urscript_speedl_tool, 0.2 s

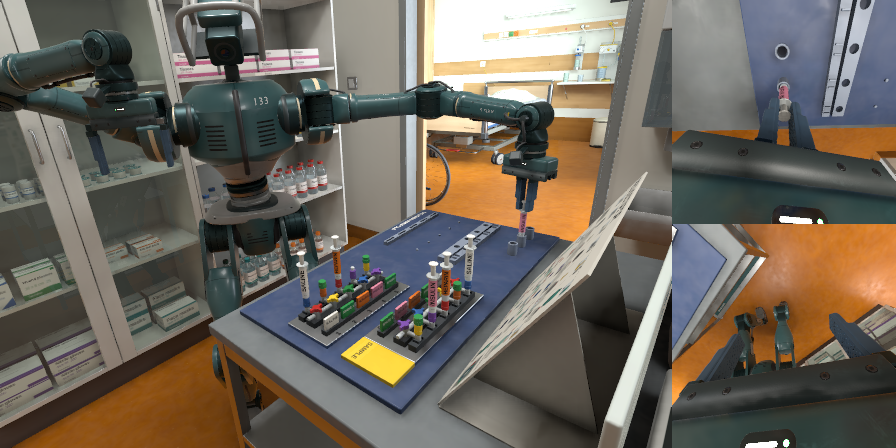R -403 153 769, 0 100 0, -97 0 -24, 110. L 433 345 905, 0 100 0, -53 0 85, 14. Base. Camera 465, -3 37 93, 100 7 0

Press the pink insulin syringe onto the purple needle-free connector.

speedl(in_tool([0.000, 0.000, 0.000, 0.00, 0.00, 0.00]), a=5) # right
rq_move(0) # right
speedl(in_tool([0.065, 0.012, -0.120, 0.00, 0.00, 0.00]), a=5) # left
rq_move(232) # left
set_base([0.000, 0.000, 0.00])
